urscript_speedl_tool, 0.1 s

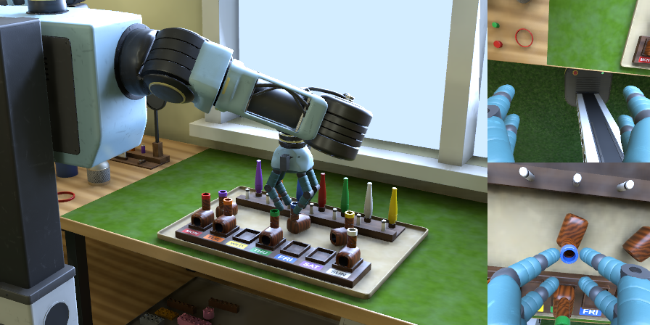R 100 578 1382, 0 100 0, 90 0 -44, 20, tips 19 -17 131, 19 19 131, -19 19 131, -19 -19 131. L -360 352 1480, 0 100 0, 89 0 -46, 112, tips 19 66 131, 19 -66 131, -19 -66 131, -19 66 131. Base. Camera 1439, 0 33 94, 100 1 0

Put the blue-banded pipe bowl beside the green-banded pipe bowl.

speedl(in_tool([-0.001, 0.000, 0.018, 0.00, 0.00, 0.00]), a=5) # right
rq_move(217) # right
set_thumb([0.000, 0.067, -0.013]) # right
set_index([0.000, -0.072, -0.019]) # right
set_middle([0.000, -0.075, -0.020]) # right
set_ring([0.000, 0.071, -0.020]) # right
speedl(in_tool([0.000, 0.000, 0.000, 0.00, 0.00, 0.00]), a=5) # left
rq_move(0) # left
set_thumb([0.000, 0.000, 0.000]) # left
set_index([0.000, 0.000, 0.000]) # left
set_middle([0.000, 0.000, 0.000]) # left
set_ring([0.000, 0.000, 0.000]) # left
set_base([0.000, 0.000, 0.00])
